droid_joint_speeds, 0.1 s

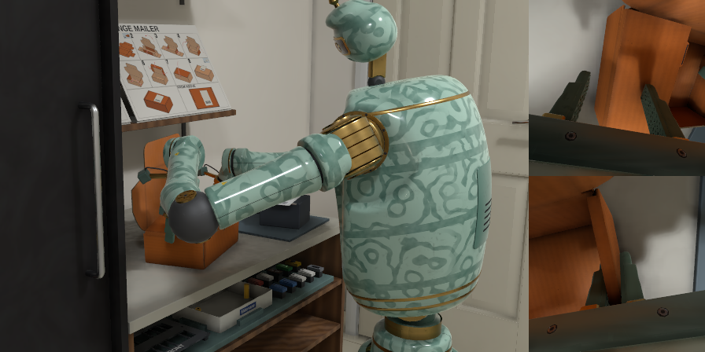R joints 69 28 -70 99 71 -101 -91, 583 -107 25, 43 3 -90, 10 -100 1, 9. L joints 72 41 -62 112 95 -97 -83, 533 129 95, 28 -30 -91, 4 -95 32, 60. Torso joints 240. Base. Camera -242 1448 544, 38 -90 -21, -92 -39 1

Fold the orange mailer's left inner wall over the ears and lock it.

[0.00, -0.01, 0.00, 0.00, 0.00, -0.01, 0.01, 0.95, -0.09, -0.15, -0.02, -0.04, -0.29, 0.15, 0.00, 0.46, 0.000, 0.000, 0.000, 0.00]
